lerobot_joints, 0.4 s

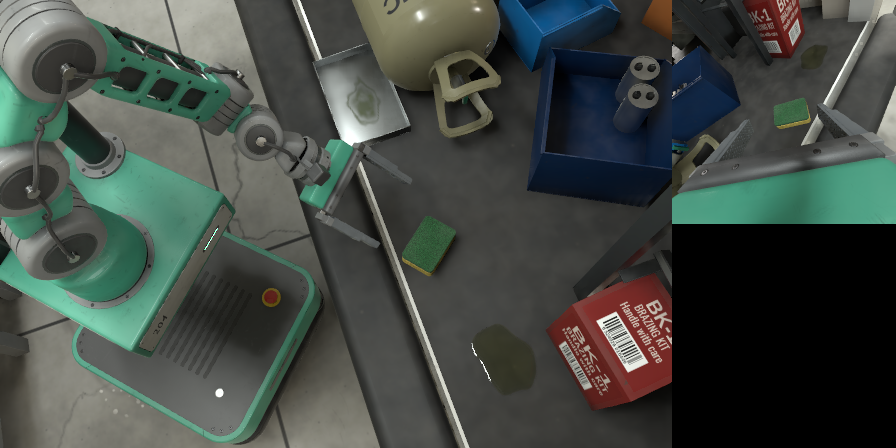R joints -67 15 20 126 42 -8 71, 426 291 137, 76 9 -64, -4 -98 -19, 110. Torso joints 399. Camera 630 -42 1120, -26 26 -93, 88 45 -12
{"j1.pos": -67.3, "j2.pos": 15.1, "j3.pos": 20.3, "j4.pos": 125.5, "j5.pos": 42.3, "j6.pos": -8.4, "j7.pos": 70.6, "grip.pos": 100, "t1.pos": 399.3}

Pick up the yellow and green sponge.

{"j1.pos": -66.5, "j2.pos": 25.1, "j3.pos": 20.1, "j4.pos": 116.2, "j5.pos": 47.6, "j6.pos": -0.8, "j7.pos": 64.9, "grip.pos": 100, "t1.pos": 399.3}
